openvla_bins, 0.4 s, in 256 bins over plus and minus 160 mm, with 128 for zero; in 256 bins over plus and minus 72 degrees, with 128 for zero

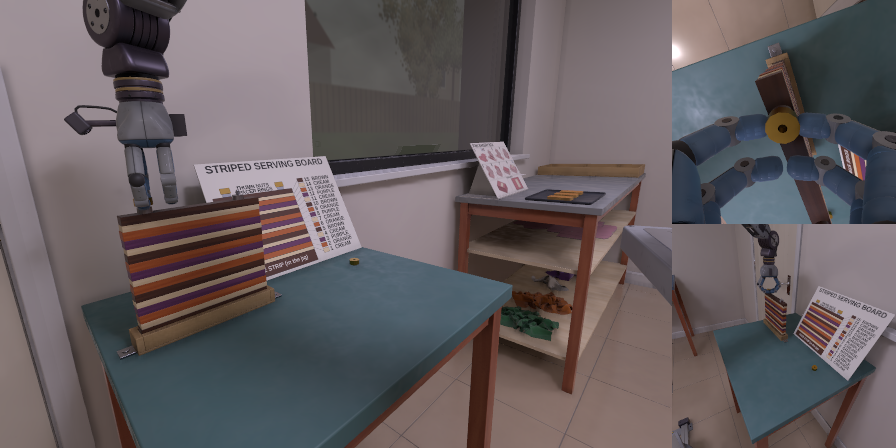R -267 -25 497, 4 97 23, -45 -18 87, 18, tips 18 -17 131, 18 17 131, -18 10 127, -18 -9 127. Base. Camera 1132, -4 -97 -23

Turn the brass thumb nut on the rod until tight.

128 131 115 132 213 147 6 128 126 129 128 132 130 128 131 130 128 125 130 128 128 128
